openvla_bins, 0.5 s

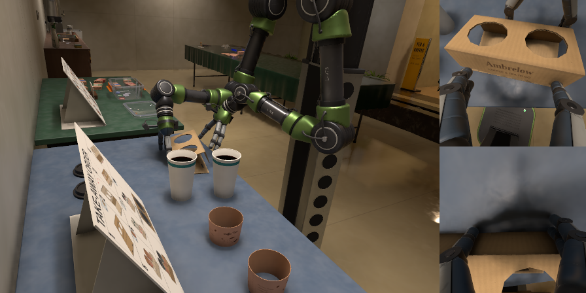R -207 27 1172, -6 92 40, -32 -39 86, 119, tips 0 -69 146, 12 68 146, -12 68 147. L -49 -21 1171, -52 85 6, -38 -29 88, 126, tips 0 75 145, 12 -74 147, -12 -74 147. Base. Camera 520, 6 -92 -39

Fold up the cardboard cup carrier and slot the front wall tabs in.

128 128 128 128 128 128 239 128 128 127 128 128 128 128 128 128 129 148 138 125 120 137 255 128 128 128 128 128 128 128 128 128 128 128 128
